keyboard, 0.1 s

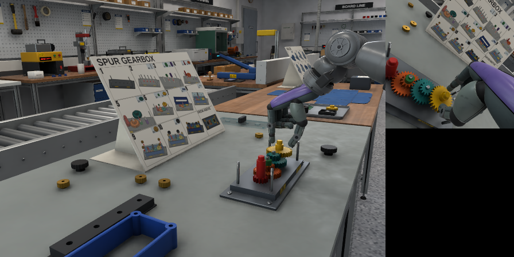R 200 212 700, -2 100 0, -81 -2 59, 12, tips 15 25 122, 15 71 123, 7 34 83, -8 30 75, -18 31 67. Base. Camera 1137, -1 25 97, 100 2 0

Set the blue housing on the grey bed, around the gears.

> a7 r9 s8 z5 thumb 0 -3 0 index 0 5 0 middle -1 2 2
